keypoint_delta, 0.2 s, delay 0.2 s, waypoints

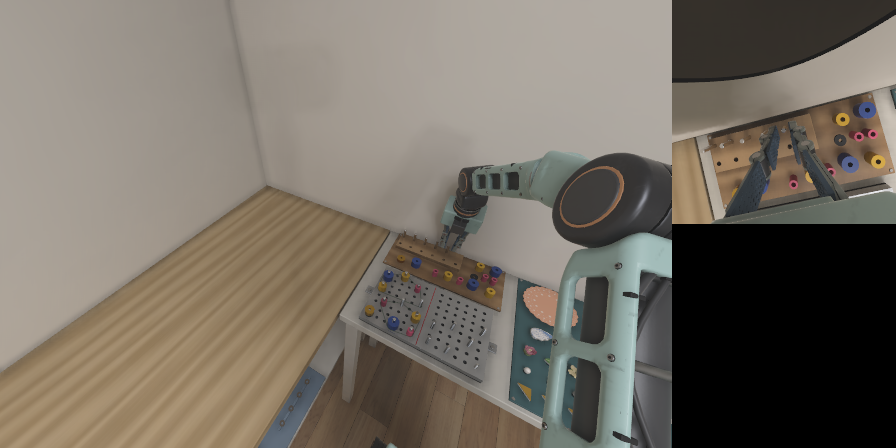R 357 589 570, 13 96 23, 86 0 -51, 20. Base. Camera 646, 0 66 75, 100 0 0

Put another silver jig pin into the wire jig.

R501509500499501498499501498 B500500500
